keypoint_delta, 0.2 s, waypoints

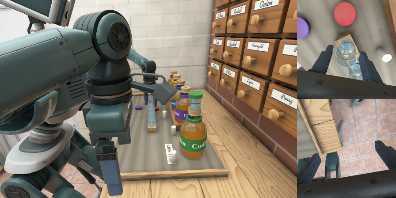R -62 209 228, 0 100 0, 0 0 -100, 110. L -6 363 815, 0 100 0, 77 0 -64, 52. Base. Camera 443, -2 38 93, 100 5 0

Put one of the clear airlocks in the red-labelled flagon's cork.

R500500500 L500500500489500509512500490 B500500500
